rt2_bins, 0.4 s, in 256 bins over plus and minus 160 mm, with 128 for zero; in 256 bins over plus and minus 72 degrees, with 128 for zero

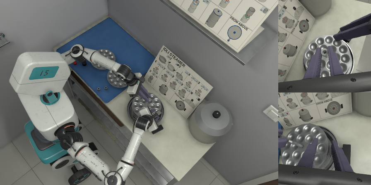R 536 -334 1016, 60 23 -77, -8 -94 -34, 38. L 540 -238 1071, 36 -45 -82, -79 -62 0, 18. Base. Camera 55 -707 2394, 31 35 -88, 82 -57 6

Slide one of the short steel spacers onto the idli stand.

0 128 128 128 128 128 128 179 129 127 122 128 128 128 255 128 128 128
